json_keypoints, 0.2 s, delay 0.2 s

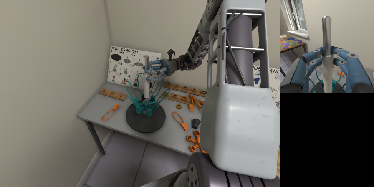R 756 -45 315, 3 99 -11, 100 -2 2, 10, tips 18 -12 145, 18 14 145, -18 21 145, -18 -20 145. Base. Head -19 44. Camera 252 163 698, 68 -23 -69, -32 -95 0
{"arm": {"points": [752.6, -164.4, 328.3, 740.6, -44.7, 315.1, 770.8, -45.5, 315.8], "thumb": [18.2, -12.3, 145.4], "index": [18.4, 13.9, 145.1], "middle": [-18.4, 20.6, 145.2], "ring": [-18.4, -19.8, 145.1]}, "base": [0.0, 0.0, 0.000], "head": [-0.330, 0.768]}

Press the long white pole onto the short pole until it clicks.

{"arm": {"points": [750.6, -170.6, 315.0, 746.6, -50.7, 304.8, 766.6, -51.7, 305.1], "thumb": [18.2, 20.7, 124.4], "index": [18.4, -34.1, 108.3], "middle": [-18.4, -28.4, 112.4], "ring": [-18.4, 27.9, 111.9]}, "base": [0.0, -0.1, 0.000]}
